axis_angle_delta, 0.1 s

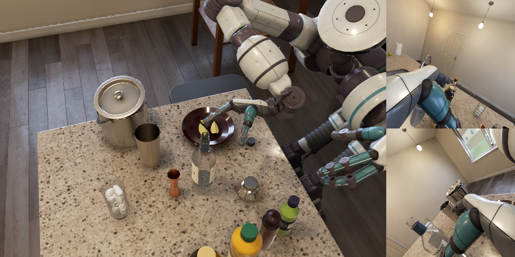R 649 135 205, 79 51 -33, 53 -85 -3, 119, tips 21 -14 152, 30 130 154, 6 130 155. L 521 458 448, 64 -50 -58, -68 -72 -12, 119, tips 21 13 152, 30 -130 154, 6 -130 154. Camera 975 824 1107, -19 -62 -76, -96 29 1

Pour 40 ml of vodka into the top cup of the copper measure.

right position: -0.1 0.9 -1.2; rotation: 0.02 -0.95 0.30 3.3; thumb: 0.0 0.0 0.0; index: 0.0 0.0 0.0; middle: 0.0 0.0 0.0
left position: 0.0 0.0 0.0; rotation: -0.42 -0.71 -0.57 0.1
